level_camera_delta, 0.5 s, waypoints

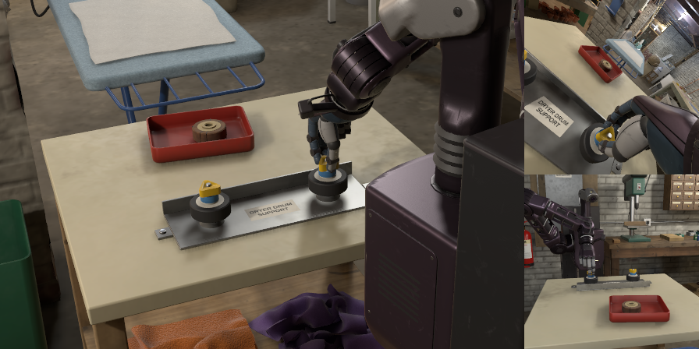R 62 597 1126, 0 100 -1, -33 0 94, 17, tips 12 22 104, 20 50 105, 5 54 105, -9 36 47, -18 35 42. Base. Camera 661, -2 48 88, 100 5 0

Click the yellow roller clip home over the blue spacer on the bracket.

R500498501500500500487t501500500i500501500m500500500r500500500l500500500 B500500500
